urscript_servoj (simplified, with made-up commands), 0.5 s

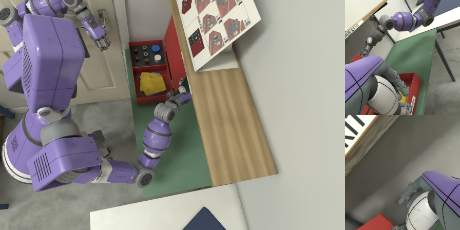R joints 63 22 -33 110 17 -56 111, 627 -11 262, 46 85 -25, 86 -50 -13, 41, tips 15 19 124, 21 75 125, 4 75 125, -13 76 122. L joints 149 105 -101 125 -56 81 137, 315 312 272, 4 -8 -100, -37 92 -9, 13, tips 15 -33 125, 21 -60 126, 4 -61 125, -13 -61 121. Torso joints 421. Base. Camera 259 -389 1113, 24 28 -93, 89 -43 11
right: servoj([1.1070, 0.3895, -0.5750, 1.9266, 0.2957, -0.9745, 1.9422])
right: rq_move(145)
right: set_thumb([0.015, 0.019, 0.124])
right: set_index([0.021, 0.075, 0.125])
right: set_middle([0.004, 0.075, 0.125])
right: set_ring([-0.013, 0.076, 0.122])
left: servoj([2.5982, 1.8407, -1.7589, 2.1857, -0.9695, 1.4060, 2.3859])
left: rq_move(221)
left: set_thumb([0.015, -0.033, 0.125])
left: set_index([0.021, -0.060, 0.126])
left: set_middle([0.004, -0.061, 0.125])
left: set_ring([-0.013, -0.061, 0.121])
set_torso([0.421])
set_base([0.000, 0.000, 0.0000])

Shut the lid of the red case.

right: servoj([1.1200, 0.3543, -0.5907, 1.9032, 0.2684, -0.9803, 1.9476])
left: set_middle([0.004, -0.060, 0.126])
set_base([0.000, 0.000, -0.0004])
